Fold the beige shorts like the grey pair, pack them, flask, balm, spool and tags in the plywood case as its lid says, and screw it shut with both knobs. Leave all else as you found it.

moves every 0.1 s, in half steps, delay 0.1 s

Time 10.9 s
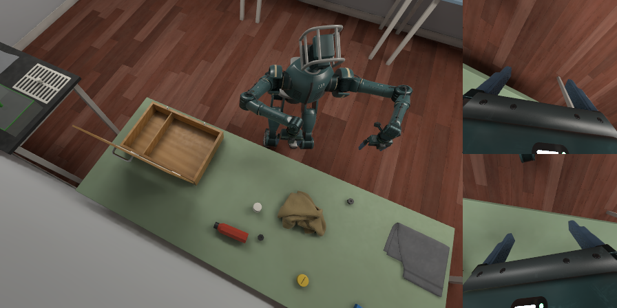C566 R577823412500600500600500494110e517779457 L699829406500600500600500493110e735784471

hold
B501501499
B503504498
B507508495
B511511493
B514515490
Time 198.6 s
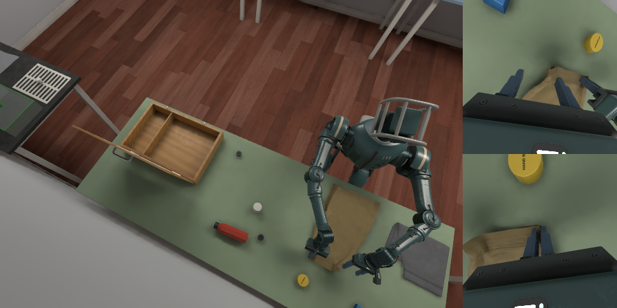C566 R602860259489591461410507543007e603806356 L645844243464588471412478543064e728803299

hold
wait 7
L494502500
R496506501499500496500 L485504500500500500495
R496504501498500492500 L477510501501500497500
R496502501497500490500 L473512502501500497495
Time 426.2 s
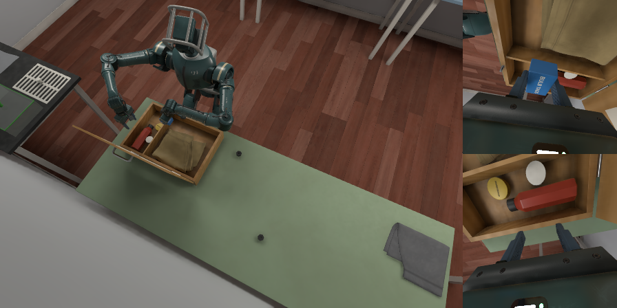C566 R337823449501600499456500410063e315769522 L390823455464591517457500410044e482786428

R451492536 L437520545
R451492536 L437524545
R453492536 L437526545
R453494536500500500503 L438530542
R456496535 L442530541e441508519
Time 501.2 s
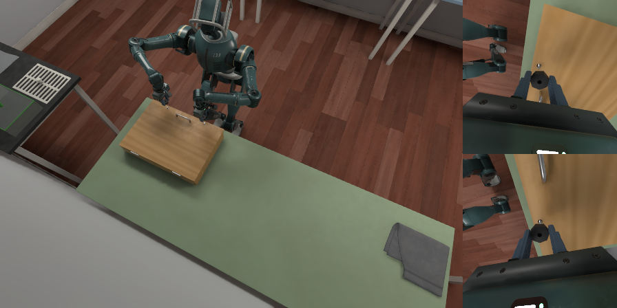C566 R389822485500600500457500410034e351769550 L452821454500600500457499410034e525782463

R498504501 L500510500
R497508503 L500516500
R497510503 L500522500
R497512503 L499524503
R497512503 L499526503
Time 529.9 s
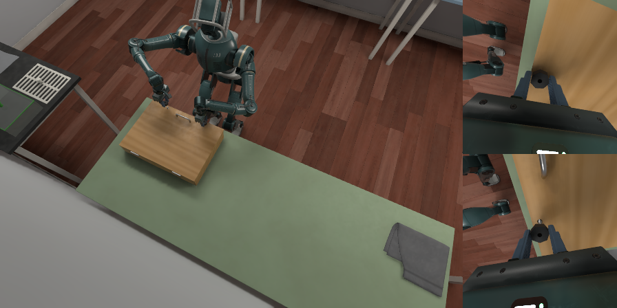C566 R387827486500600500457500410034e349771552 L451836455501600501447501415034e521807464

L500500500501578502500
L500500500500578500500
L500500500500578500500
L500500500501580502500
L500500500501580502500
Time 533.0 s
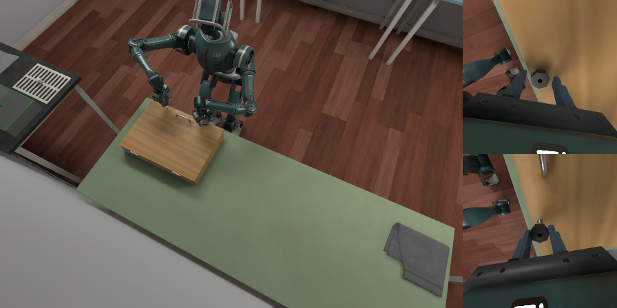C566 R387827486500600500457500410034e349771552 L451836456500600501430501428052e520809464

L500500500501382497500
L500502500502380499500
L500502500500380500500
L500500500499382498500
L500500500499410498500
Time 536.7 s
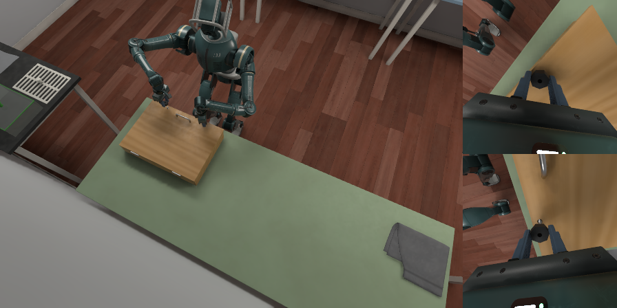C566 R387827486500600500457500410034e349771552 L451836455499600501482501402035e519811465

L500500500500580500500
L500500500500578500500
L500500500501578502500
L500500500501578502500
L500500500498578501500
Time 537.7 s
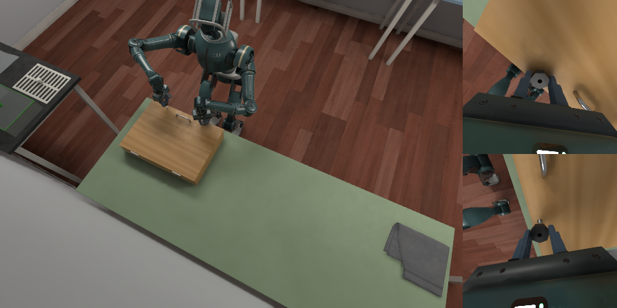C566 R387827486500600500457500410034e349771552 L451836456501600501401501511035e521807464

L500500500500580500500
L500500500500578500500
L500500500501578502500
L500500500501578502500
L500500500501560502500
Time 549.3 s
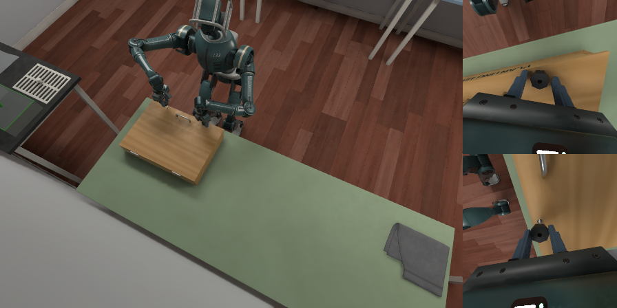C566 R387827486500600500457500410034e349771552 L451837455500600500561500421046e519812465

L500500500500500500497
hold
L500500500500500500497
hold
L500500500500500500497
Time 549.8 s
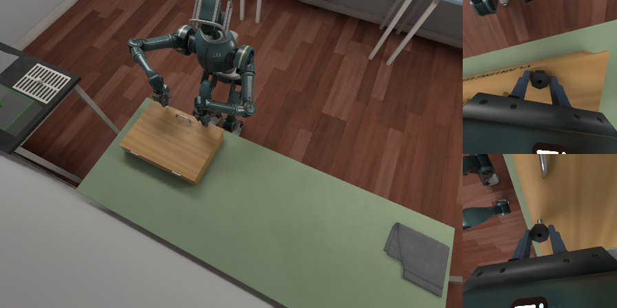C566 R387827486500600500457500410034e349771552 L451837455500600500561500421040e519812465

hold
L500500500500500500497
hold
L500500500500500500497
hold
L500500500500500500497
hold
L500500500500500500497
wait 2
L500500500500518500500
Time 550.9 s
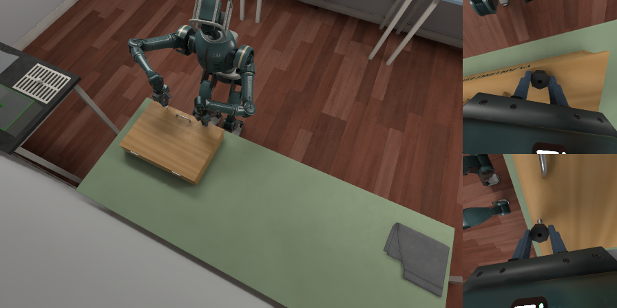C566 R387827486500600500457500410034e349771552 L451837455500600500561500421034e519812465

L500500500500550500500
L500500500500572500500
L500500500500578500500
L500500500501578502500
L500500500501580502500
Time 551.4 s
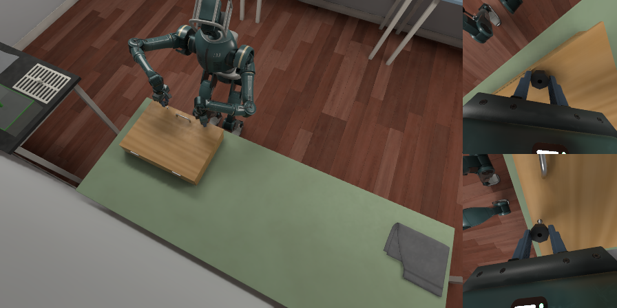C566 R387827486500600500457500410034e349771552 L451837455501600501511500401034e520810465

L500500500500580500500
L500500500500578500500
L500500500501578502500
L500500500501580502500
L500500500499580503500
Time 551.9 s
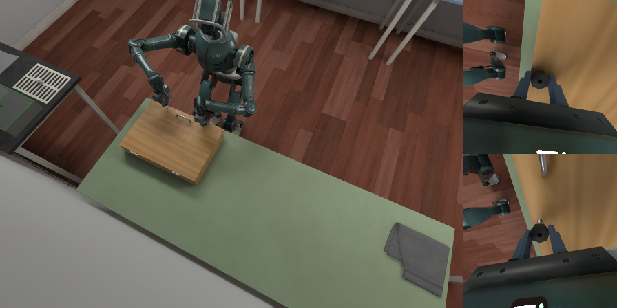C566 R387827486500600500457500410034e349771552 L451837455500600501440501420034e520808464

L500500500499578503500
L500500500500578500500
L500500500500578500500
L500500500501578502500
L500500500501580502500
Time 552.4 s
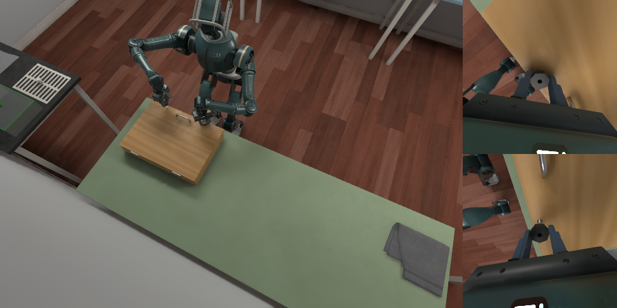C566 R387827486500600500457500410034e349771552 L451837455500600501402501482034e521807464

L500500500499580503500
L498500501499578503500
L498500501500578500500
L498500501501580502500
L500500500501580502500
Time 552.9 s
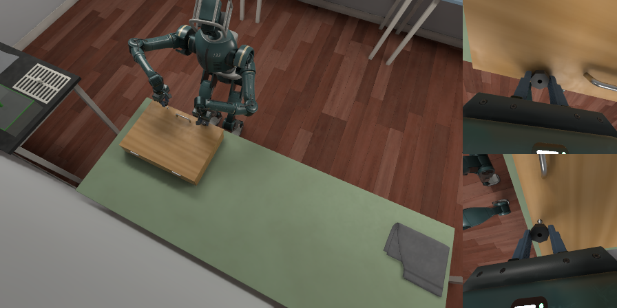C566 R388827486500600500457500410034e349771552 L451837455501600501416500554034e522805464

L500500500501560502500
L500500500500528500500
hold
hold
L500500500500500500518
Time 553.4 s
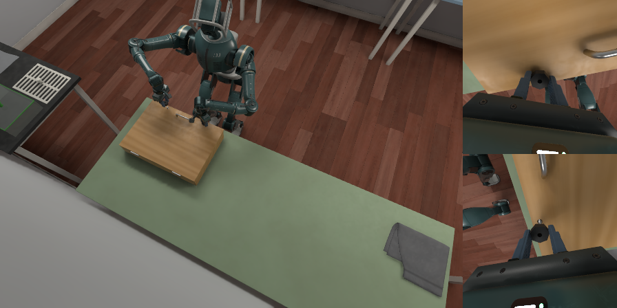C566 R387827486500600500457500410034e349771552 L451837455501600501440500580034e522805463

hold
hold
hold
hold
hold
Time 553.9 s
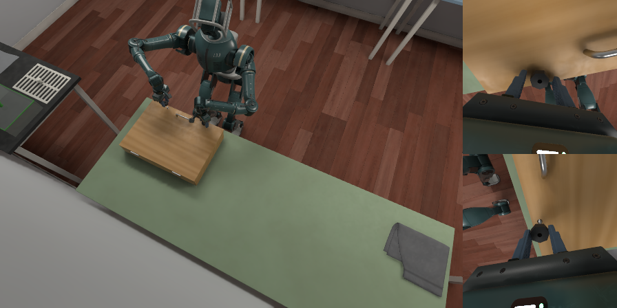C566 R387827486500600500457500410034e349771552 L451837455501600501440500580052e522805463

L500500500500474500500
L500500500500426500500
L500500500499392498500
L500500500501382497500
L500500500500382500500
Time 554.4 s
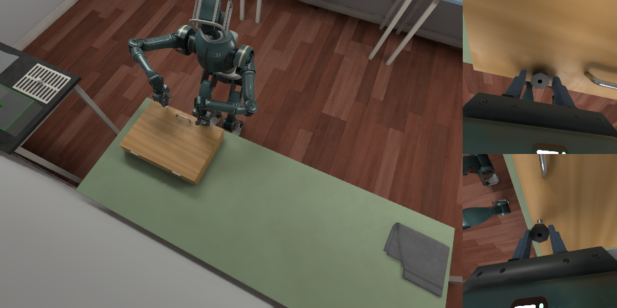C566 R387827486500600500457500410034e349771552 L451837455501600501401500510052e521807464

L500500500500382500500
L500500500499382498500
L500502500501382497500
L500500500500382500500
L500500500500380500500
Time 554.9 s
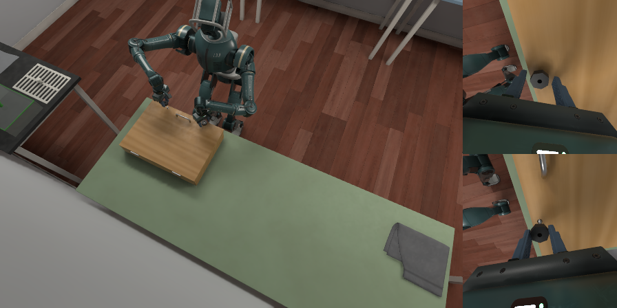C566 R387827486500600500457500410034e349771552 L451837455500600501438501422052e520810465

L500500500499380498500
L500502500501382497500
L500500500502382499500
L500500500500382500500
L500500500499410498500
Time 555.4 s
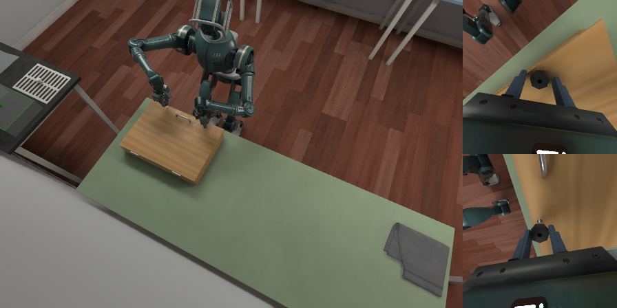C566 R387827486500600500457500410034e349771552 L451837455499600500544501410052e518814466

L500500500500456500500
hold
hold
hold
hold
L500500500500500500497
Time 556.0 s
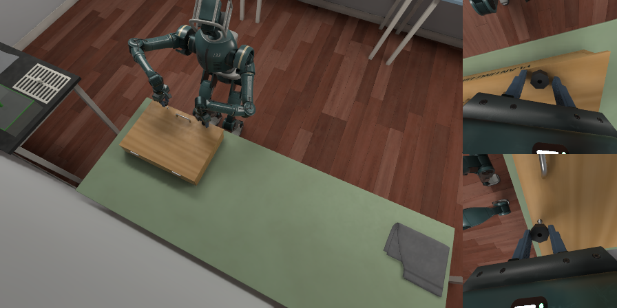C566 R387827486500600500457500410034e349771552 L451837455499600500560501420052e518814466

hold
L500500500500500500497
hold
L500500500500500500497
hold
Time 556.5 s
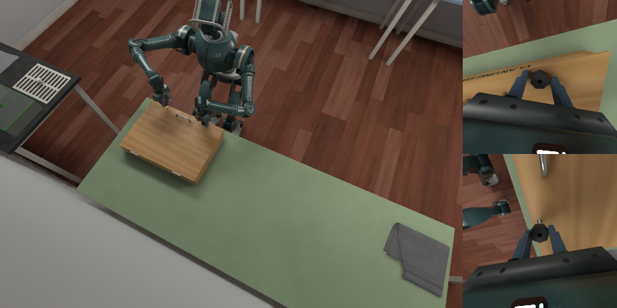C566 R387827486500600500457500410034e349771552 L451837455499600500561501420043e518814466

L500500500500500500497
hold
L500500500500500500497
hold
L500500500500500500497
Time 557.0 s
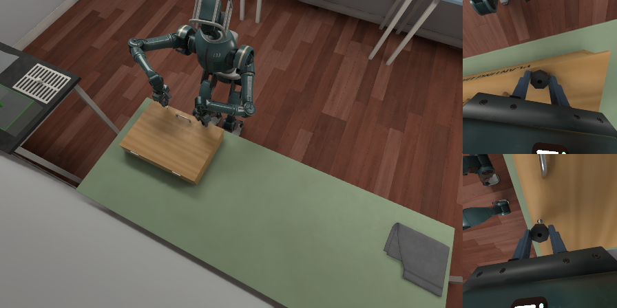C566 R387827486500600500457500410034e349771552 L451837455499600500561501420037e518814466

hold
L500500500500500500497
hold
L500500500500500500497
hold
L500500500500500500497
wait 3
L500500500500518500500
L500500500500550500500
L500500500500572500500
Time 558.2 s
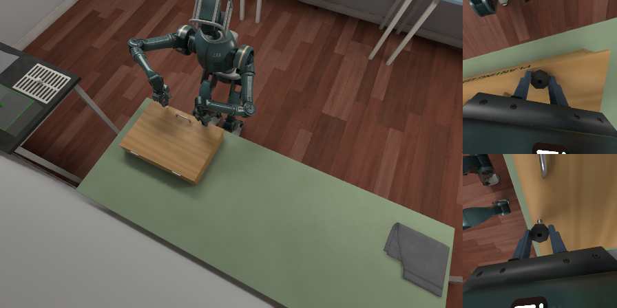C566 R387827486500600500457500410034e349771552 L451837455499600500552501414034e519813465

L500500500500578500500
L500500500500578500500
L500500500500578500500
L500500500501580502500
L500500500501580502500
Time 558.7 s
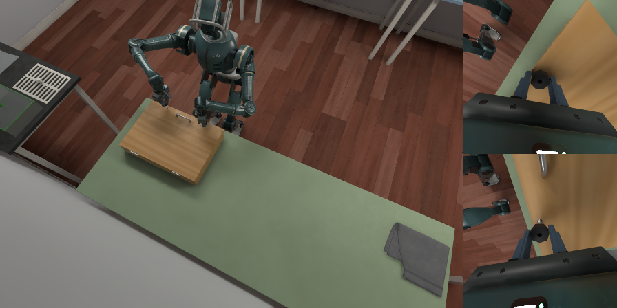C566 R387827486500600500457500410034e349771552 L451837455500600501481501402034e520811465

L500500500498578501500
L500500500498578501500
L500500500501578502500
L500500500501578502500
L500500500500580500500
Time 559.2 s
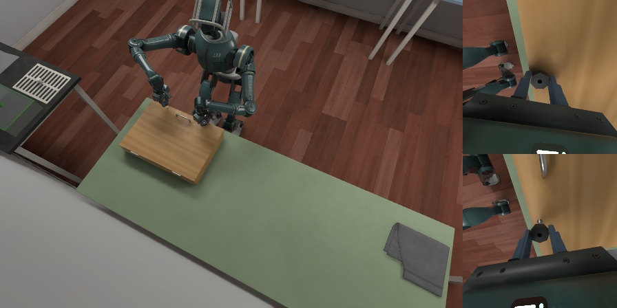C566 R387827486500600500457500410034e349771552 L451837456500600501419501441034e520809464

L500500500498580501500
L500500500499578503500
L500500500501578502500
L500500500500580500500
L500500500500580500500
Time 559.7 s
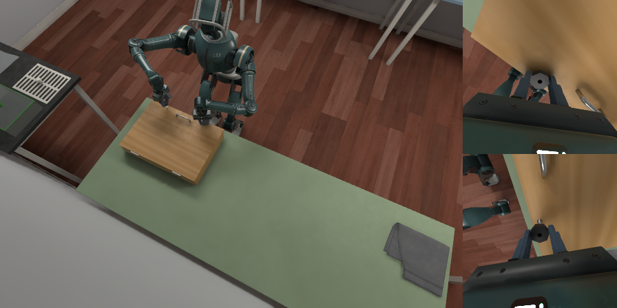C566 R387827486500600500457500410034e349771552 L451837455501600501401501512034e521807464

L500500500501578502500
L500500500501578502500
L498500501501578502500
L498500501500560500500
L500500500500530500500
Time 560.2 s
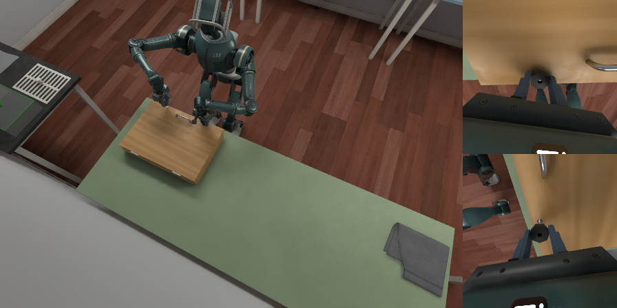C566 R388827486500600500457500410034e349771552 L451837455501600501434500575034e521805464

hold
hold
hold
L500500500500500500518
hold
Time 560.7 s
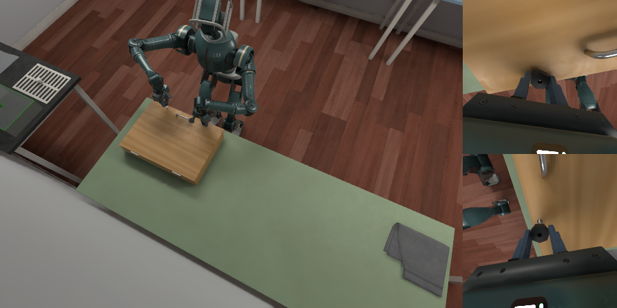C566 R387827486500600500457500410034e349771552 L451837455501600501440500580045e521805464

hold
hold
hold
hold
L500500500500474500500
L500500500500426500500
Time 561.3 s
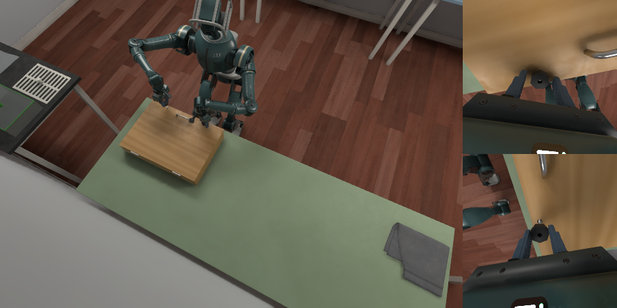C566 R387827486500600500457500410034e349771552 L451837455501600501434500575052e521805464

L500500500500392500500
L500500500499382498500
L500500500501382497500
L498500501502382499500
L500500500500382500500
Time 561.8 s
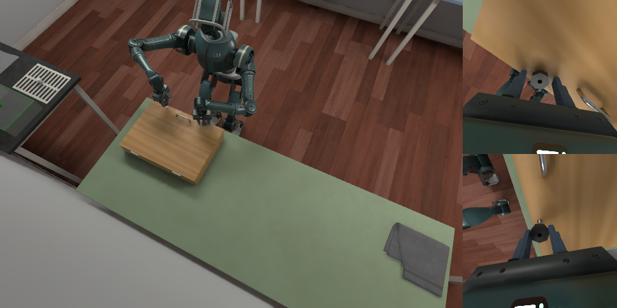C566 R387827486500600500457500410034e349771552 L451837455500600502403501478052e520809464

L500500500499382498500
L501502502501382497500
L500500500499380498500
L500500500499382498500
L500500500500382500500
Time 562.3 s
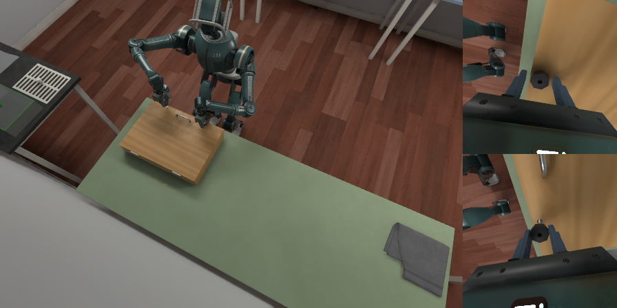C566 R387827486500600500457500410034e349771552 L451837456499600501489501401052e519813465

L499500498500382500500
L500500500502382499500
L500500500502408499500
L500500500500456500500
hold
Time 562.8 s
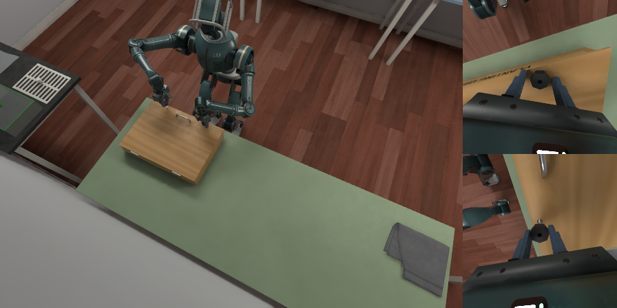C566 R387827486500600500457500410034e349771552 L451837455499600500560501420052e518815466

hold
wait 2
L500500500500500500497
hold
L500500500500500500497
hold
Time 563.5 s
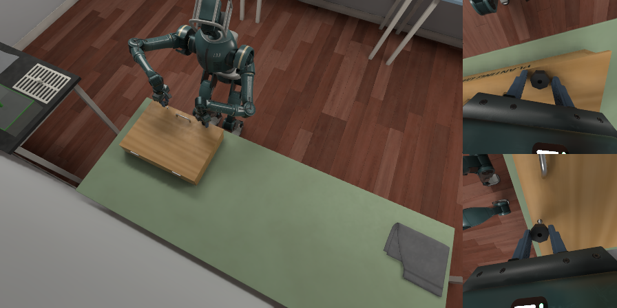C566 R387827486500600500457500410034e349771552 L451837455498600500560501420047e518815466

L500500500500500500497
hold
L500500500500500500497
hold
L500500500500500500497
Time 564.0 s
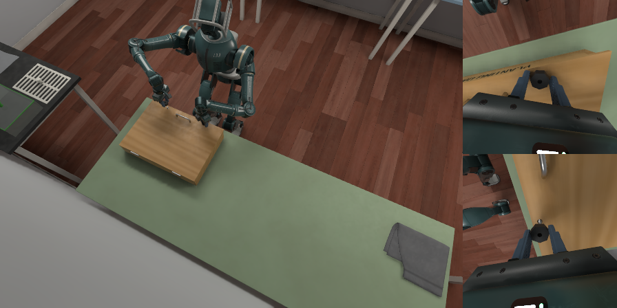C566 R387827486500600500457500410034e349771552 L451837455498600500560501420041e518815466

hold
L500500500500500500497
hold
L500500500500500500497
hold
L500500500500500500497
hold
L500500500500500500497
hold
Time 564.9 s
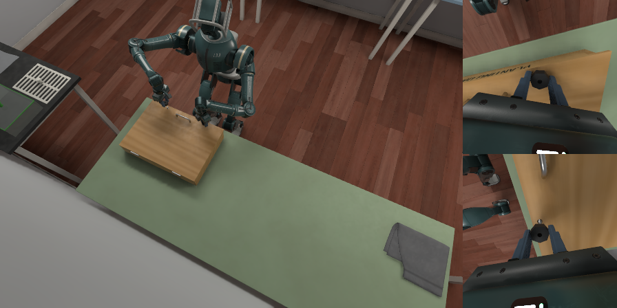C566 R387827486500600500457500410034e349771552 L451837455498600500560501420035e518815466

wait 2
L500500500500518500500
L500500500500550500500
L501500502500572500500
L501500502500578500500
L501500502500578500500
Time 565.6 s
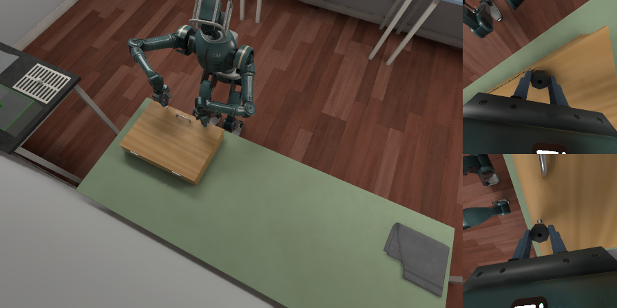C566 R387827486500600500457500410034e349771552 L451837455499600501510501401035e519813465

L500500500500578500500
L500500500500578500500
L500500500501578502500
L500500500501580502500
L500500500498580501500
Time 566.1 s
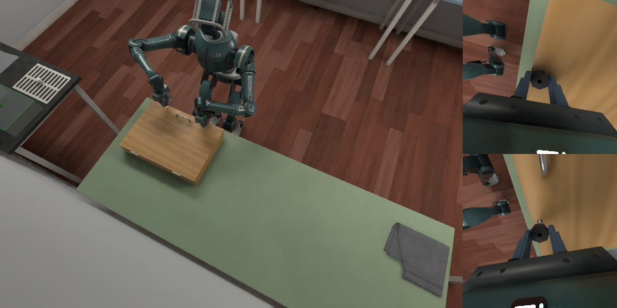C566 R387827486500600500457500410034e349771552 L451837456500600502446501416035e520811465

L500500500498580501500
L499500498500580500500
L499500498502580499497
L501500502501580502500
L501500502501580502500
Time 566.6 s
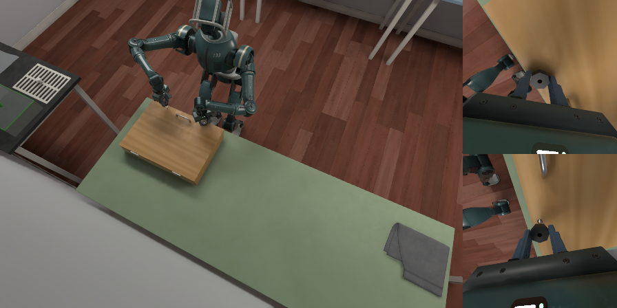C566 R387827486500600500457500410034e349771552 L451837456500600501403500475035e521809464

L500500500501470497500
hold
hold
L502500499499498498497
hold
L500500500500500500519
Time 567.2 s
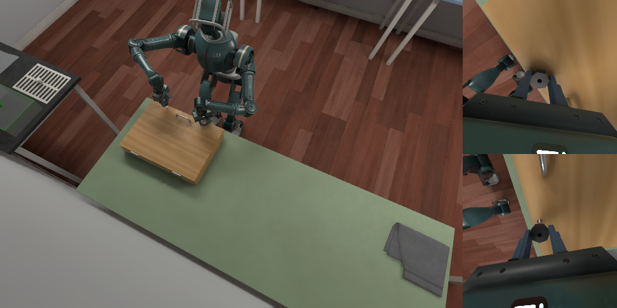C566 R387827486500600500457500410034e349771552 L451837456500600501407501462034e520809464

hold
hold
hold
hold
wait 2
L500500500500480500500
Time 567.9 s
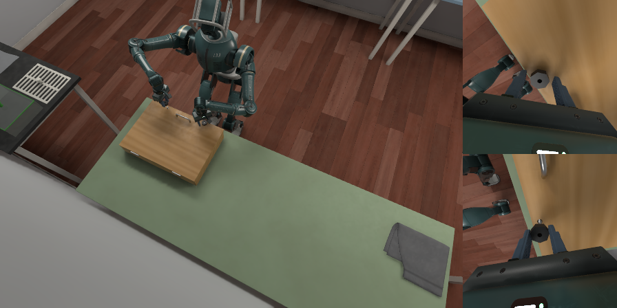C566 R387827486500600500457500410034e349771552 L451837456500600501407501462053e520809464

L500500500500442500500
L500500500500418500500
L502500499500410500500
L502500499500428500500
L500500500502466499500
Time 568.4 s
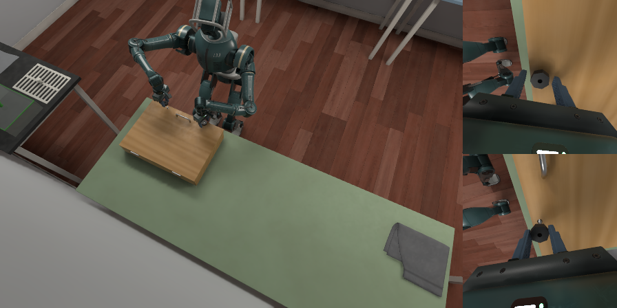C566 R387827486500600500457500410034e349771552 L451837456499600501446500416053e520812465

hold
L500500500500500500500
hold
hold
L500500500500500500493
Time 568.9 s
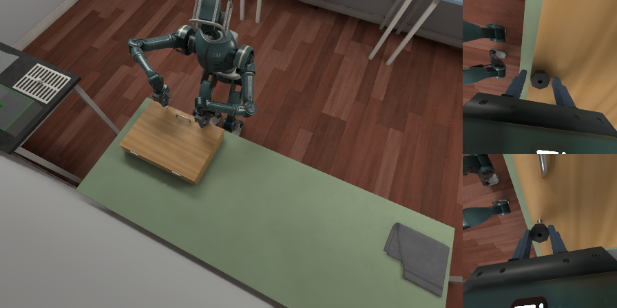C566 R387827486500600500457500410034e349771552 L451837456499600501453501412053e520812465

hold
L500500500500500500493
hold
L500500500500500500493
hold
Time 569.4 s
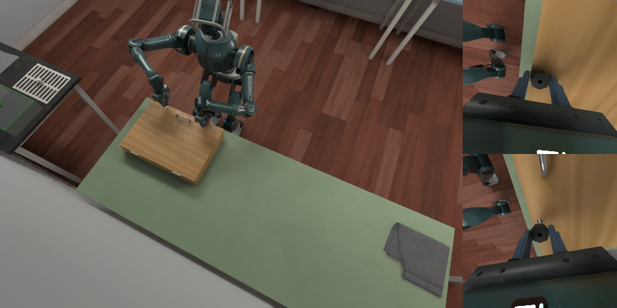C566 R387827486500600500457500410034e349771552 L451837456499600501453501412036e520812465

L501500502500500500493
hold
L501500502500500500493
L500500500
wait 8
L500500500500506500500
L500500500500514500500
L500500500500520500500
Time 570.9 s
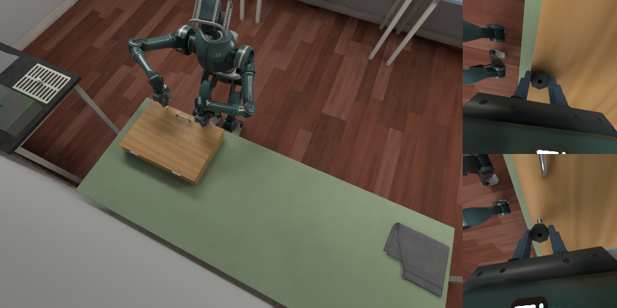C566 R387827486500600500457500410034e349771552 L451837455499600501451501413034e520812465

L500500500500522500500
L500500500500524500500
L500500500500524500500
L500500500500524500500
L500500500500524500500
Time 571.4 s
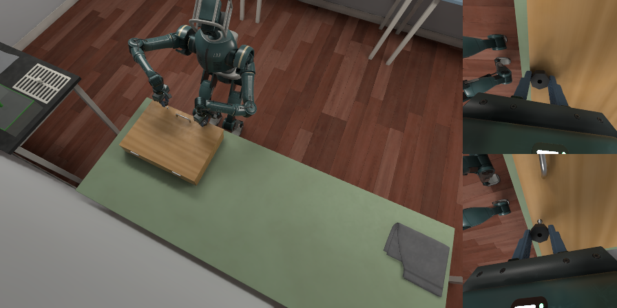C566 R387827486500600500457500410034e349771552 L451837456499600501433501426034e520811465

L500500500500522500500
L500500500500522500500
L500500500500524500500
L498500501500524500500
L498500501500522500500
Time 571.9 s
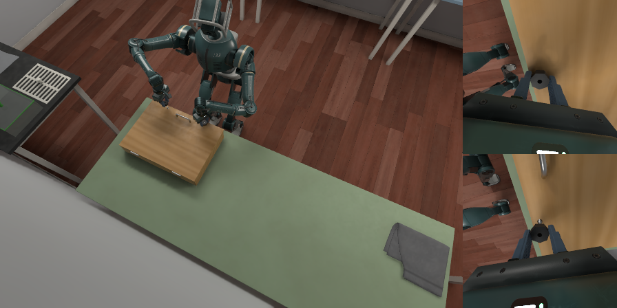C566 R387827486500600500457500410034e349771552 L451837456500600502421501439034e520810465

L500500500500522500500
L500500500500518500500
L500500500500512500500
L499500498500510500500
L500500500500510500500
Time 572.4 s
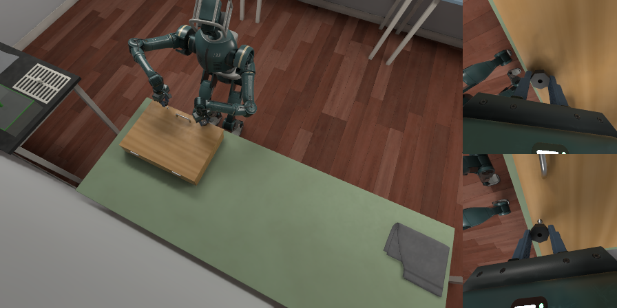C566 R388827486500600500457500410034e349771552 L451837456500600501413501451034e520810464

L500500500500512500500
L500500500500516500500
L502500499500520500500
L502500499500522500500
L500500500500524500500
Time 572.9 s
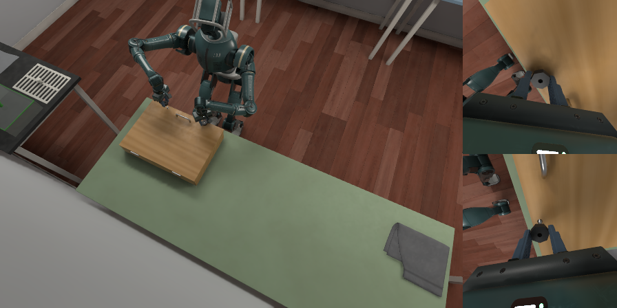C566 R387827486500600500457500410034e349771552 L451837456500600501407501463034e520809464

L500500500500524500500
L501500502500522500500
L501500502500516500500
L501500502500512500500
L500500500500510500500
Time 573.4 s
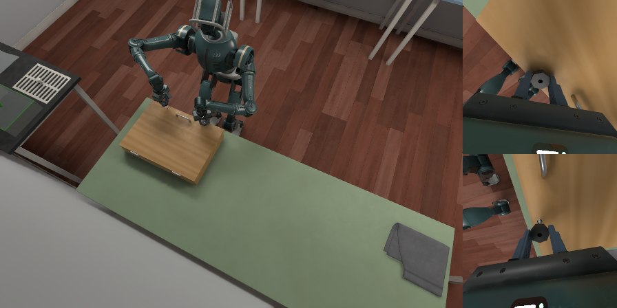C566 R387827486500600500457500410034e349771552 L451837456500600501402501478033e521809464

L500500500500498500500
hold
hold
hold
hold
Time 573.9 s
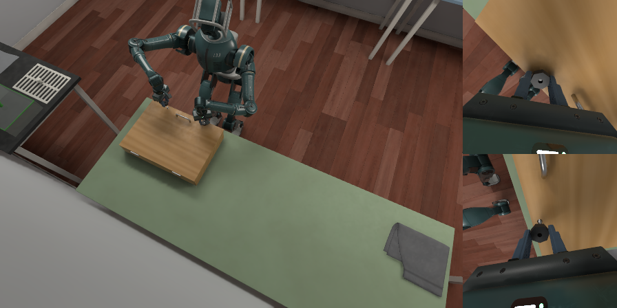C566 R387827486500600500457500410034e349771552 L451837456500600501402501479033e521809464

L500500500500500500519
hold
hold
hold
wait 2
L500500500500498500500
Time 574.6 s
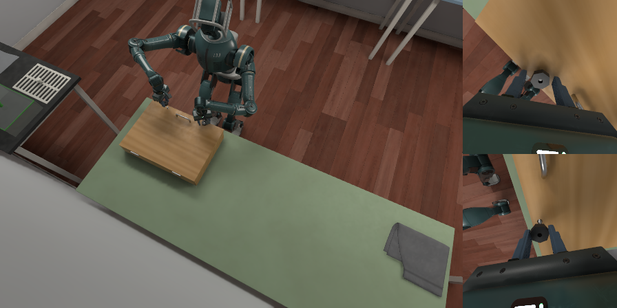C566 R387827486500600500457500410034e349771552 L451837456500600501402501479052e521809464

L502500499500496500500
L501500497
hold
hold
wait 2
L500500500500500500460
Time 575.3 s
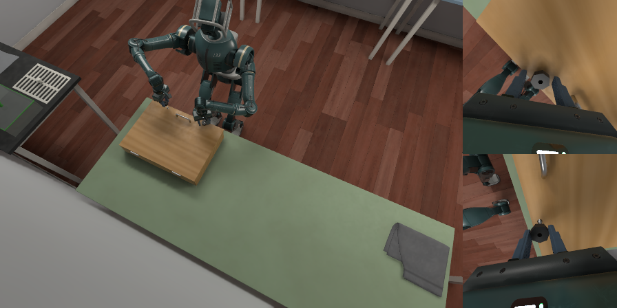C566 R387827486500600500457500410034e349771552 L451837456500600501403501477052e521809464

L500500500500500500460
L500500500500500500460
L500500500500500500460
hold
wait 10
L500500500500506500500
